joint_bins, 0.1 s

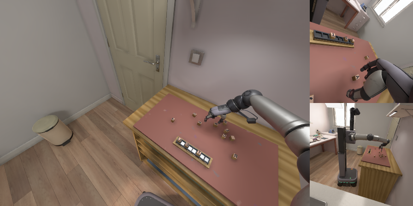R joints 104 31 59 56 -29 -76 -93, 567 -119 951, 1 0 -100, -23 97 0, 39, tips 13 4 104, 13 75 105, 5 36 62, -8 34 55. Torso joints 761. Base. Head 23 45. Camera 126 31 1437, 65 28 -71, 40 -92 0

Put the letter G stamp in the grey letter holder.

129 120 122 129 128 150 155 123 128 128 128 128 128 128 128 128 128 128 128 128 128 128 128 128 128 128
